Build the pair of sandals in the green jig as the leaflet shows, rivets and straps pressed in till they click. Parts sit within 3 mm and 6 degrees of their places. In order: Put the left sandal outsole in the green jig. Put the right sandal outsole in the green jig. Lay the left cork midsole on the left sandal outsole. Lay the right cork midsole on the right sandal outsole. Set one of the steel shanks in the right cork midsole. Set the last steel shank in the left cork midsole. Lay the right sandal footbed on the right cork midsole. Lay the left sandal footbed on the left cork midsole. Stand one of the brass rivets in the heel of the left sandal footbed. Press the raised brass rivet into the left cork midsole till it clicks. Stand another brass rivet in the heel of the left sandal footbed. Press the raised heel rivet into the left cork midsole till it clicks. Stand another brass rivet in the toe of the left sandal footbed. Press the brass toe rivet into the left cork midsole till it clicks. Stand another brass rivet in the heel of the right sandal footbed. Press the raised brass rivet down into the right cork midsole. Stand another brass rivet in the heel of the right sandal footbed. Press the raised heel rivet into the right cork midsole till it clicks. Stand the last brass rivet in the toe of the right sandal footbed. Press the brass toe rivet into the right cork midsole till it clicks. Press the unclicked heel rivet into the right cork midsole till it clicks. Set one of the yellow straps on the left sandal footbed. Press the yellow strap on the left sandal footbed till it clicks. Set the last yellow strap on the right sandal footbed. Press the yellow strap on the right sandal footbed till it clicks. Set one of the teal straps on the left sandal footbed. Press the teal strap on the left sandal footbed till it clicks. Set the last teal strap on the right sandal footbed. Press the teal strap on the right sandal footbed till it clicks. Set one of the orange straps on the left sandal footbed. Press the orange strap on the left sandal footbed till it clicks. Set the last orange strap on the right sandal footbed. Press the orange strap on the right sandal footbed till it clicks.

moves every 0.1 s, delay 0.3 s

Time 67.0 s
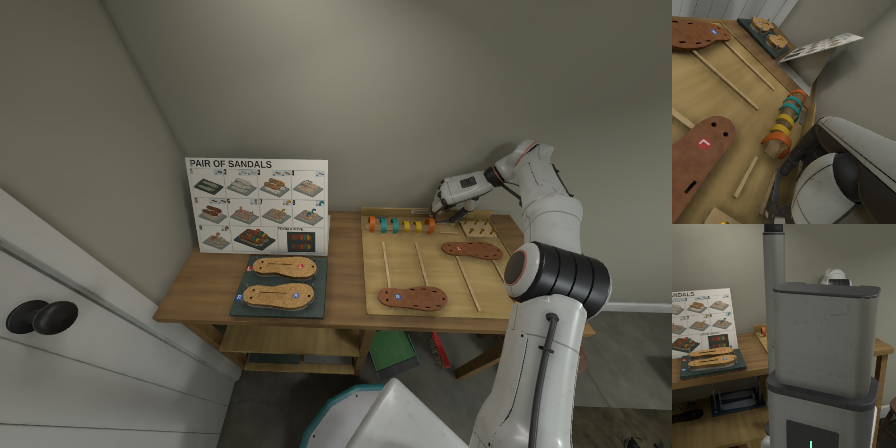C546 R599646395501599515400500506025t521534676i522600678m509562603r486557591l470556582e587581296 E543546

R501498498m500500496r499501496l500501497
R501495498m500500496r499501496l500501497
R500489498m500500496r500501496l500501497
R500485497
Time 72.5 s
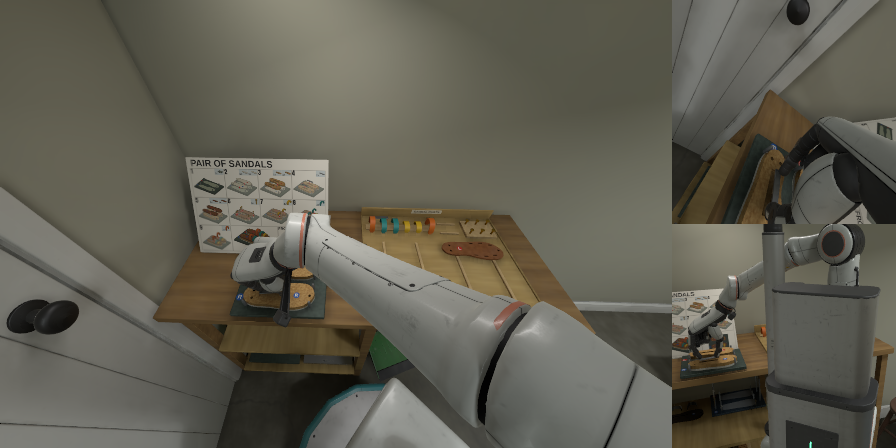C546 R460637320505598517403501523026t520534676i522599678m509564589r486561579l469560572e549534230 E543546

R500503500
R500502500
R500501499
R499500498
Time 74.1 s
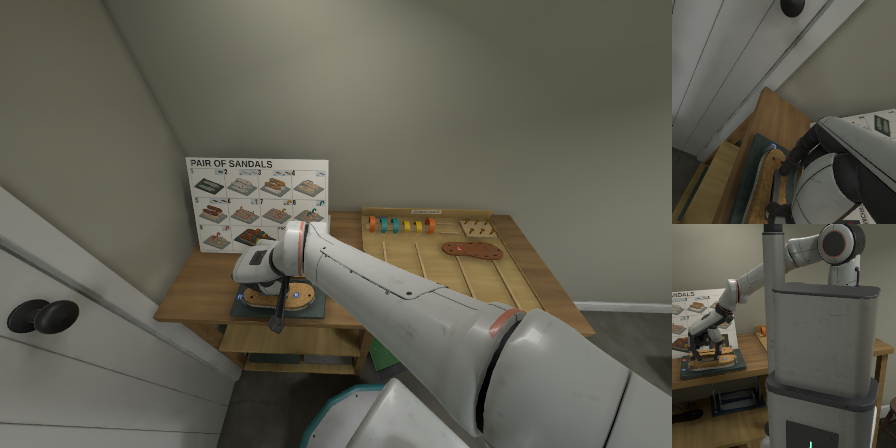C546 R460639320504599514404499529026t520534677i522599678m509564589r486561579l469560572e549534231 E543546

Rt502511498i501489498m500498506r500498505l501499502
Rt502501499i500499499m499500510l501497508
Rt501496500i499503500m499498513r500497511
Ri499504500m500500509r500499506
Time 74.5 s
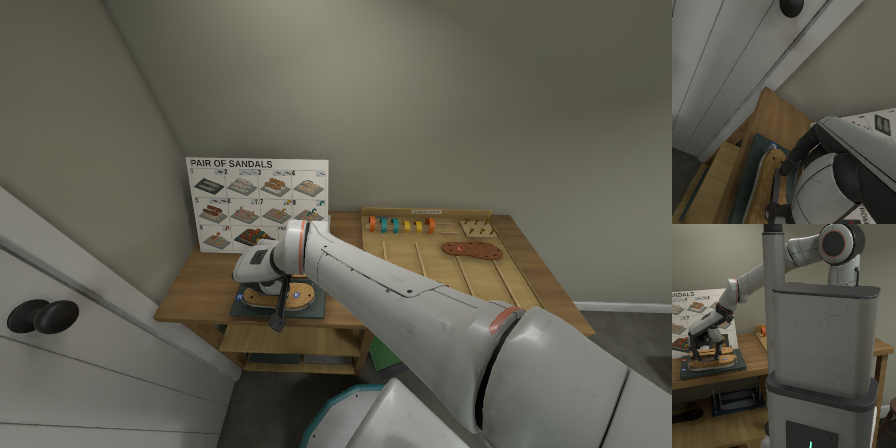C546 R460639320504599514404499529026t520534677i522599678m509564589r486561579l469560572e549534231 E543546

Rt500496500i499504500m500500503l500500502
R501497500t500498500m500500503r500500503l500500502
R503490501l500500502
R509484505i500499500r500500503l500500502
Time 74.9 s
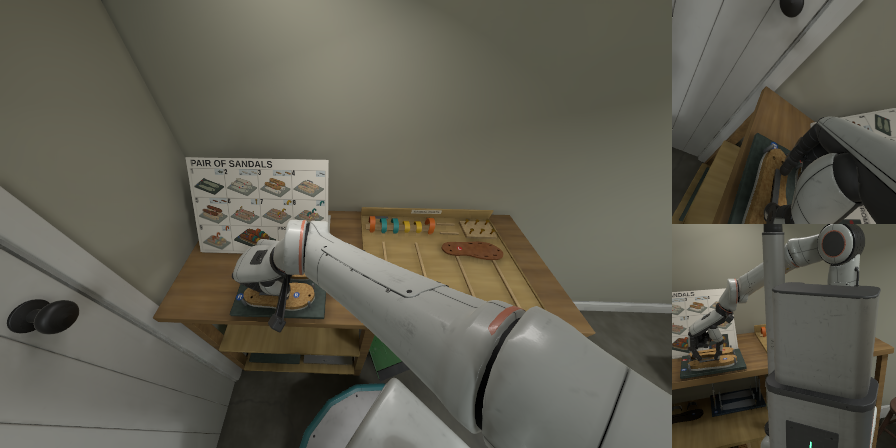C546 R460639319504599514404500529029t521532676i522601678m509562602r486558589l469557580e549534231 E543546

R518484512m500500502r500500503l501500502
R526488520501499499500m500500501
R534494526501499498500l501499501
R540498530501498498500l500499501
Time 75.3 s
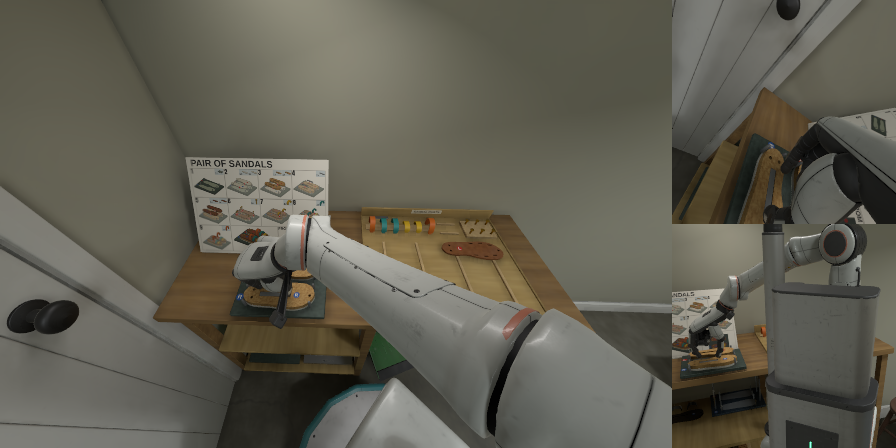C546 R463635321504599514404500529032t521530676i521604678m509562604r486558592l469557582e550534229 E543546

R543500532502497498500l500499501
R544500532503497497500
R543500532503497497500
R542500534503497497500
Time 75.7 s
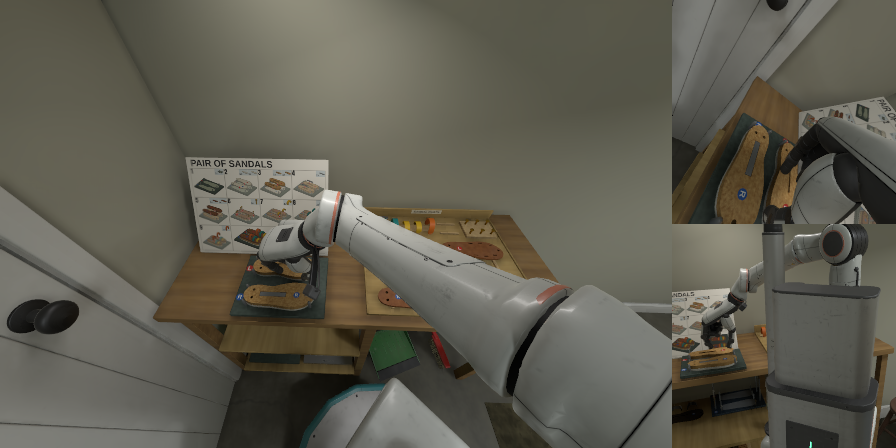C546 R475632331505599515404500527031t521530676i521603678m509562605r486557594l470556584e550534231 E543546

R541500535503497496500
R541500536503497496500
R539500536503497497500
R539500538503497497500
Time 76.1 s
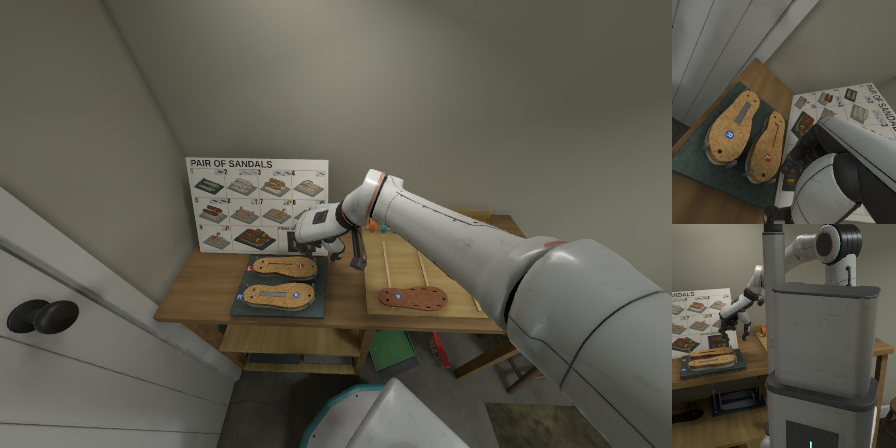C546 R494632346506598519402502522031t521530676i521603678m509562605r486557594l469555585e549534237 E543546

R537499538503497496500
R537499538503497496500
R537500539503497497500
R536500538503497498500
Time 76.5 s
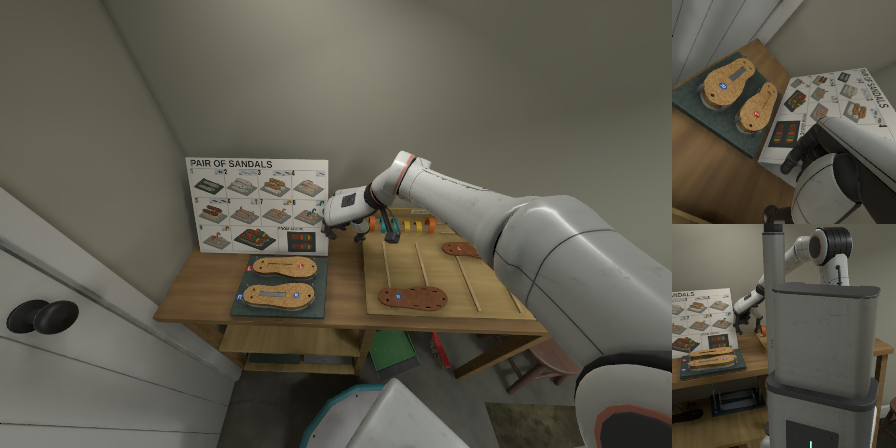C546 R511632363509597524402505517031t521530676i521603678m509562605r486557594l469555585e550537249 E543546

R535499537502498498500
R531500533502499498500
R527502529502499498500
R521504522
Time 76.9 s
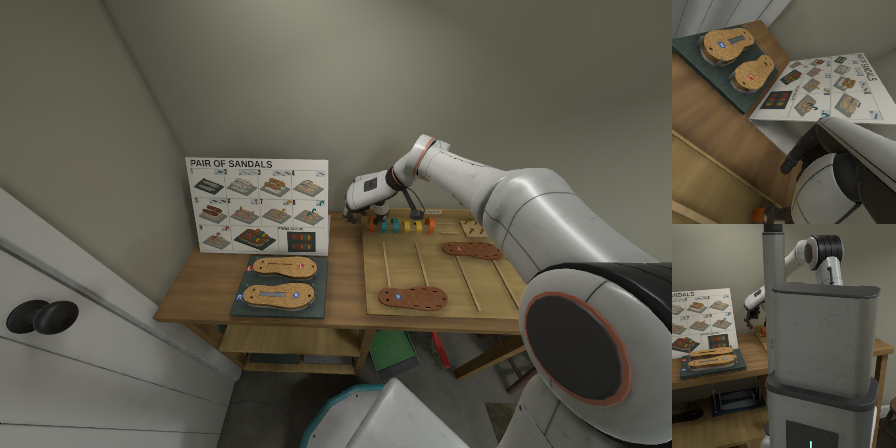C546 R527632381511595528401508512031t521530676i521603678m509562605r486557594l469555585e553542264 E543546

R514507515502500499500
R507508508
R502504502
hold
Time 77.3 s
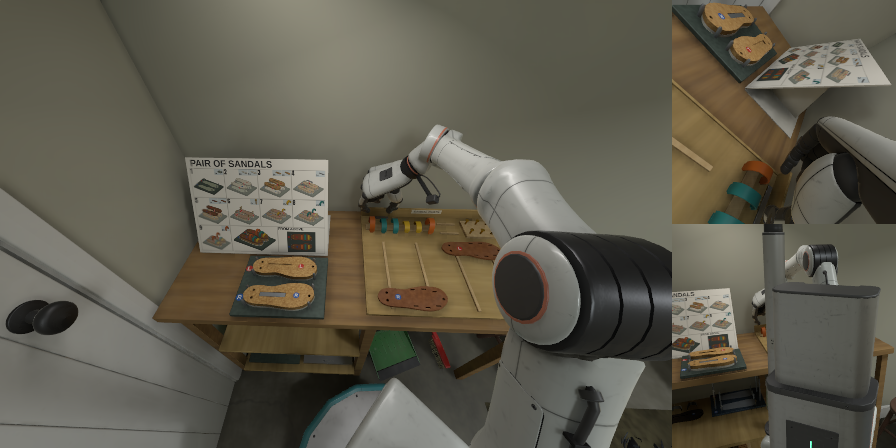C546 R539634394512595529401509510031t521530676i521603678m509562605r486557594l469555585e556549276 E543546

hold
hold
hold
hold
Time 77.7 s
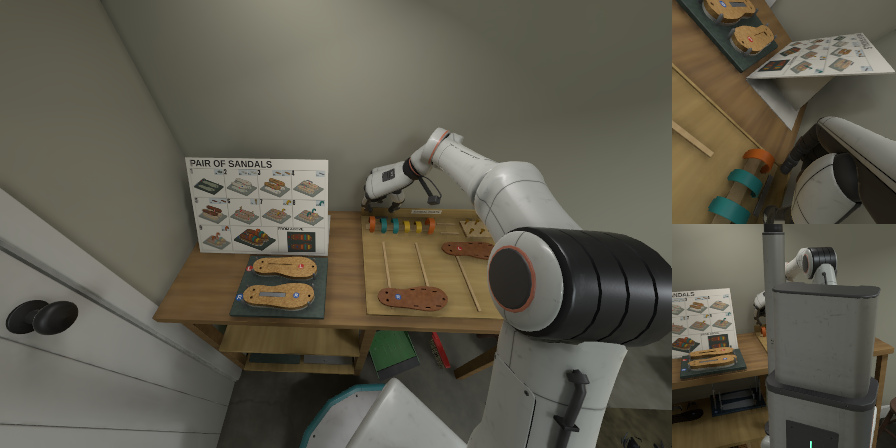C546 R541636397513595530401510511031t521530676i521603678m509562605r486557594l469555585e557550278 E543546

R499498498
hold
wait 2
R500504500
R499509501501500500500
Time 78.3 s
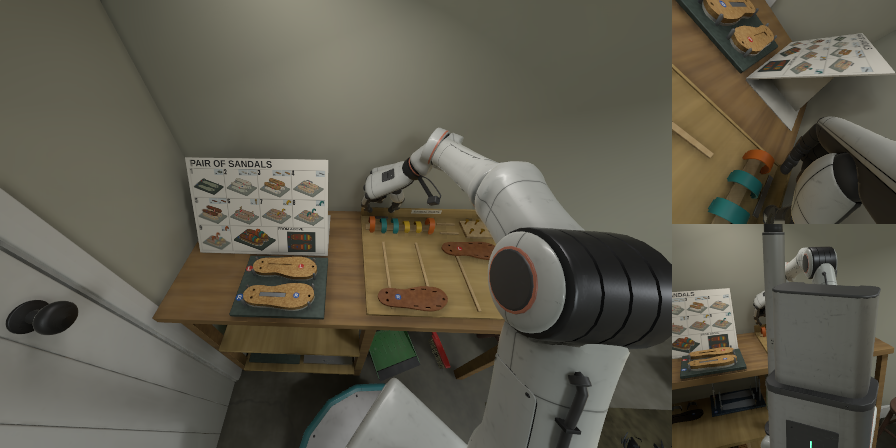C546 R540636396513594530401510511031t521530676i521603678m509562605r486557594l469555585e557550277 E543546

R499512501502499500500
R499512502503499500500
R500513502502500500500
R501512502
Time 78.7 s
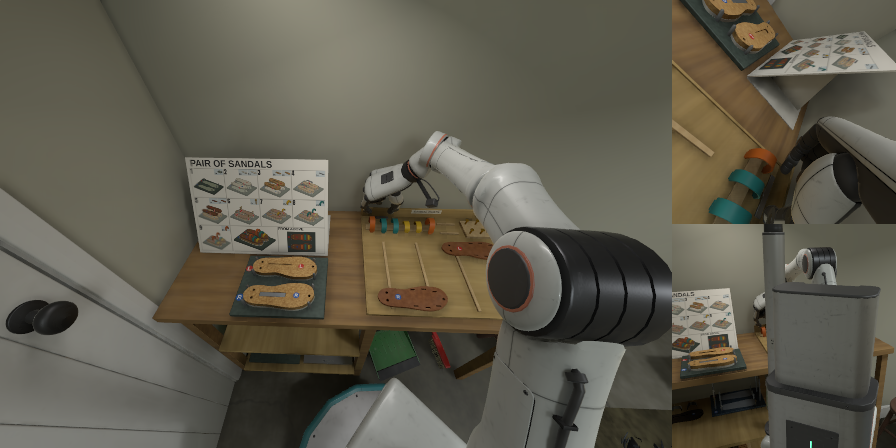C546 R540639397513594532401510510031t521530676i521603678m509562605r486557594l469555585e557551278 E543546

R500508501
R501505500
R502503498
R504500498
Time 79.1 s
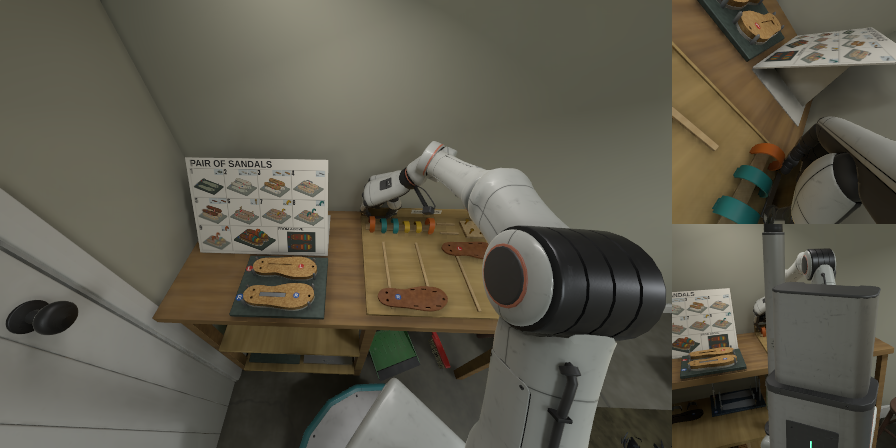C546 R540645399513594533401510510031t521530676i521603678m509562605r486557594l469555585e557552279 E543546

R506500498
R506500499
R506500499
R506500499i500498500
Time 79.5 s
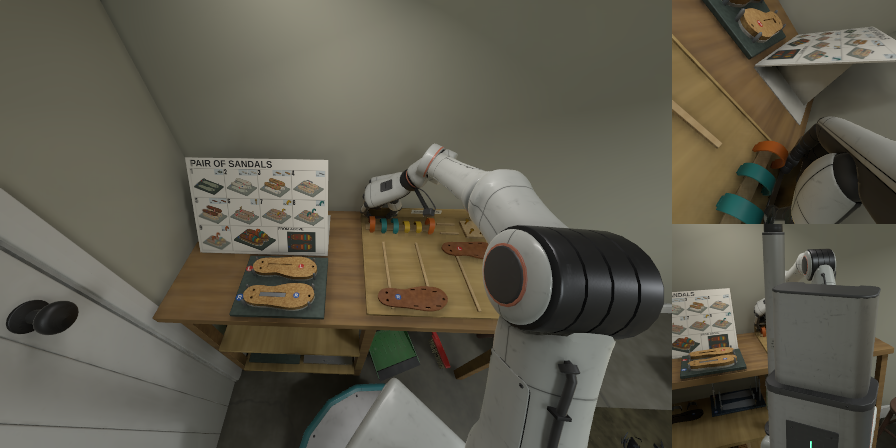C546 R541646399512594533401509510032t521530676i521604678m509562605r486557594l469555585e557552280 E543546

R506500499i500497500
R506500499
hold
Ri501497500
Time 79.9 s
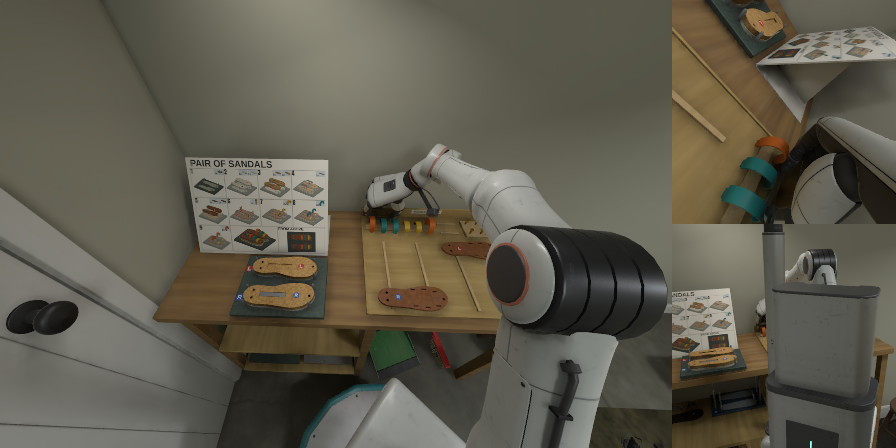C546 R543646399512594533401509510032t521530676i521604678m509562605r486557594l469555585e558552280 E543546

hold
hold
hold
R499495498
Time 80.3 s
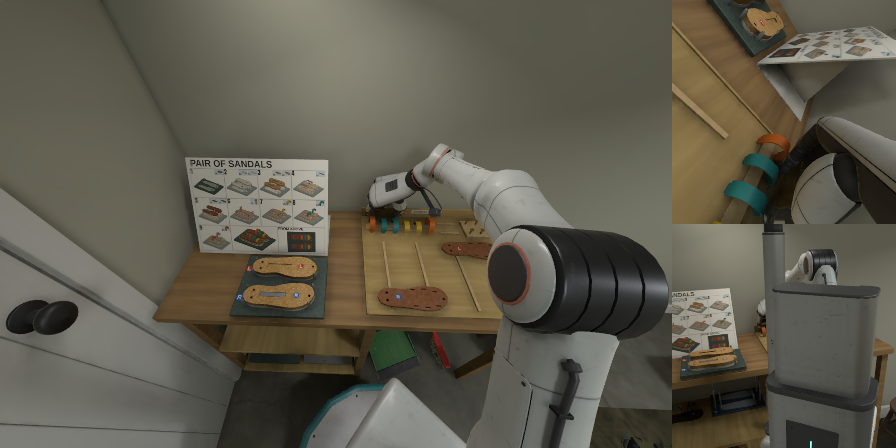C546 R545646399512594533401509510031t521529676i521603678m509562605r486557594l469555585e559552280 E543546

R498490497
R498485498i500500499
R498483498i499501500
R498482497498499502500
R498483496496497504500
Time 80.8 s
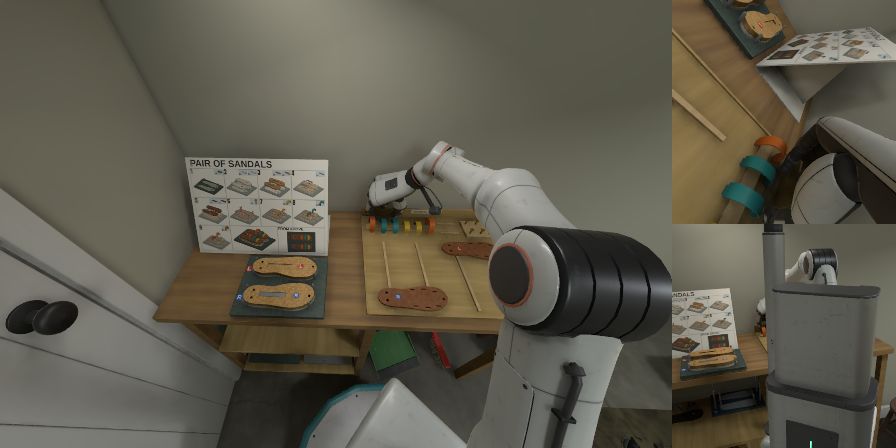C546 R544642398513594533401510510030t521529676i522601678m509562605r486557594l469555585e558551279 E543546

R497489496494496506500
R496493495493495508500
R498498496494497506500
hold
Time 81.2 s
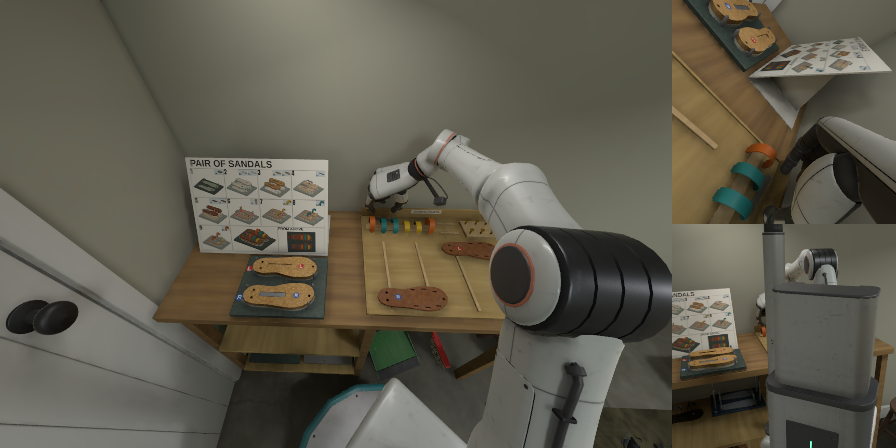C546 R543636397508595530400506507031t521529676i521603678m509562605r486557594l469555585e559552279 E543546

hold
hold
R503503501499499500500
R506508503
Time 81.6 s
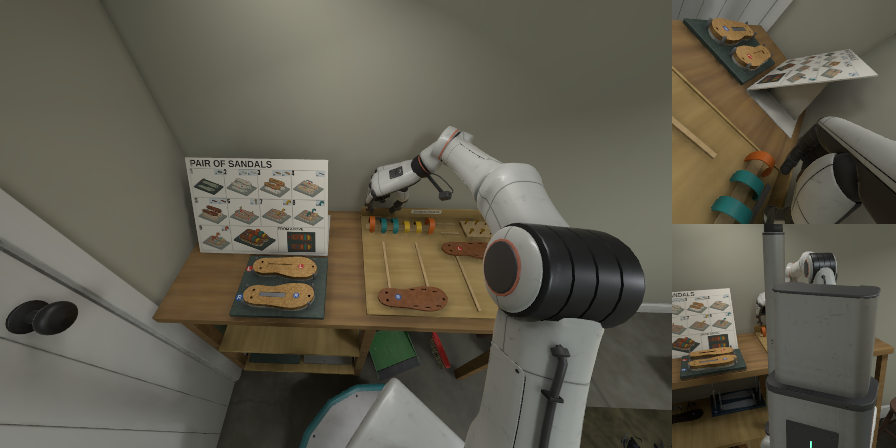C546 R542636396501597524400500503031t521529676i521603678m509562605r486557594l469555585e560555283 E543546

R507513503498499500500
R506513502
R503515502
R501514501
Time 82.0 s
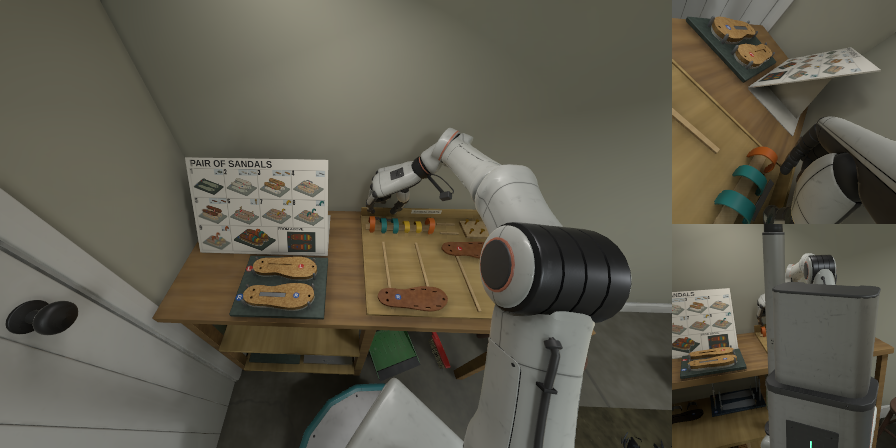C546 R543638397500597522400500502031t521529676i521603678m509562605r486557594l469555585e561557285 E543546

R500511499
R500508499
Rl501500500
R500500499
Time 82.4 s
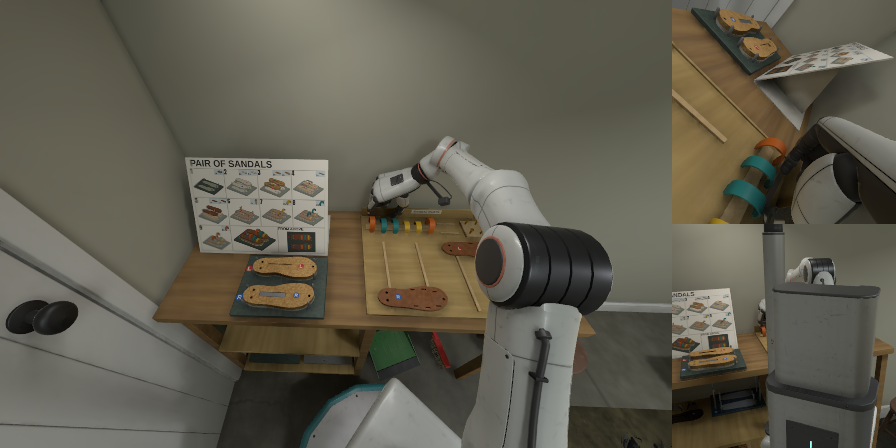C546 R544645398500598521400500502031t521529676i521603678m509562605r486557594l470555585e562560288 E543546

Rt500501500
hold
Rt500502500i500497500
Rt500508500i500491500
Rt500503500i500496500
R501501499t501507499i501491498m500500498r500500498l500500499
Rt501513497i502486496m500500495r500500496l500500496
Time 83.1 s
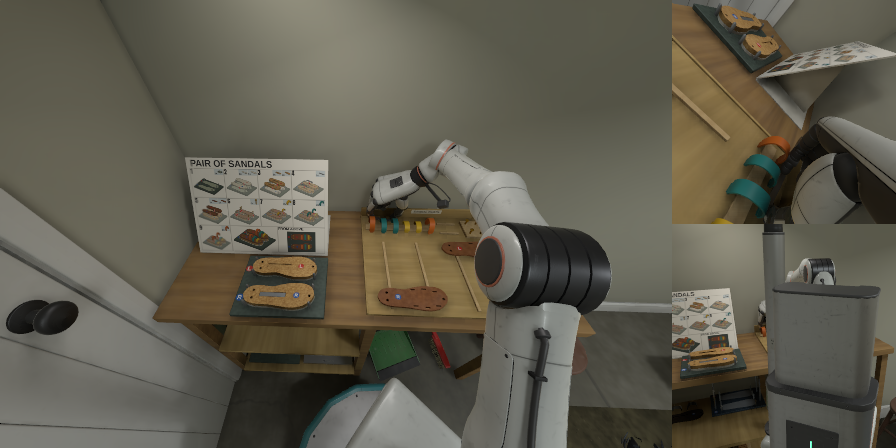C546 R544646398500598522400500502031t521530676i521602678m509562605r486557594l470555584e562560289 E543546

Rt502519496i503481495r500500496
Rm500500495r500500496l501501496
Rm500500496r500500496l501501496
R501500499m500500496r500500496
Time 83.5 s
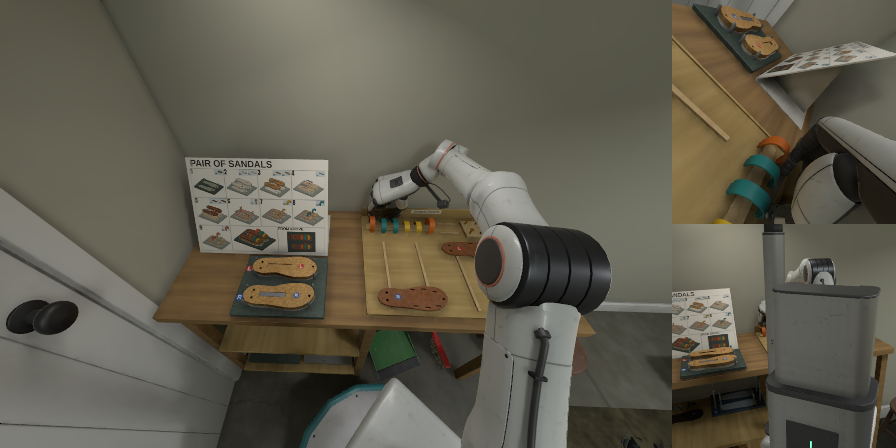C546 R544646398500598522400500502026t521533676i521599678m509562603r486557593l470555583e562560289 E543546

R501498499m500500496r500501496l500501497
R501494499m500500496r500501496l500501497
R500489498m500500496r499501496l500501497
R500485498m500500496r499501496l500501497
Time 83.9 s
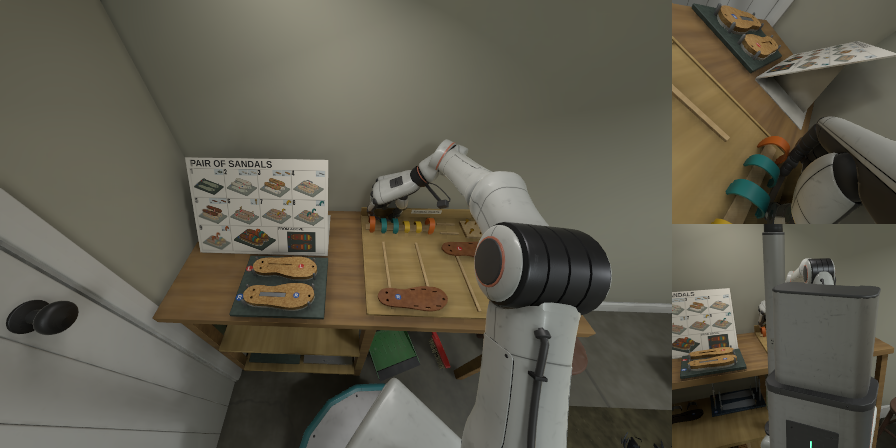C546 R544646398500598522400500502025t521534676i522599678m509562597r486557587l470556578e562560289 E543546

R500483497
R500482497m500501497r500501497l500501498
R499482496
R496482495m500502498r500502498l500501499
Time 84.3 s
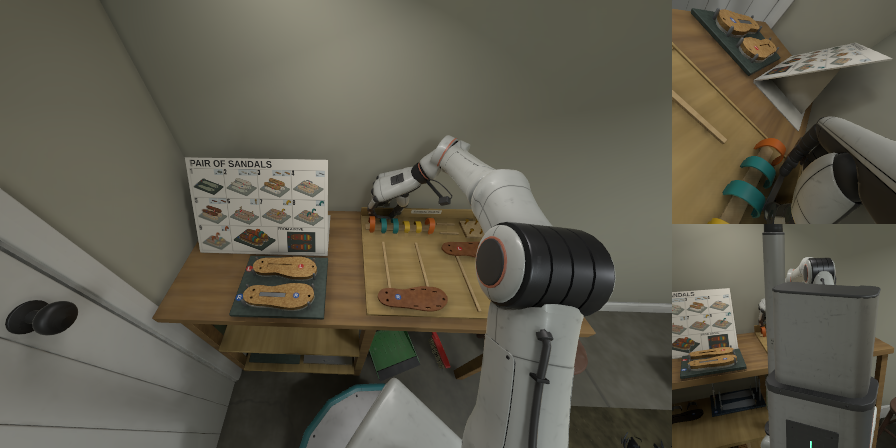C546 R544643398500598522400500502025t521534677i522599678m509562592r486558583l470558574e562560288 E543546

R489483489
R482487481
R474491473500499500500
R469495469499498500500
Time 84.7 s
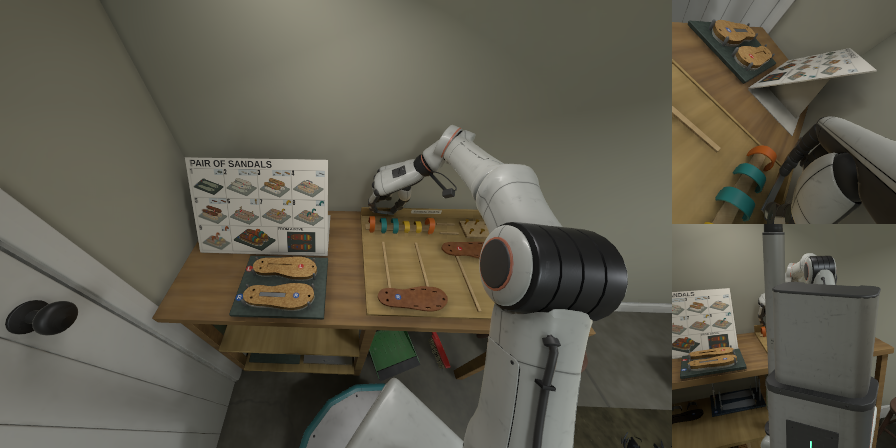C546 R543634396500598522400500502026t521534677i522599678m509563589r486560580l469559572e561556284 E543546

R467498466499498500500
R465499464500497500500
R464498463500497500500
R463499464499497500500
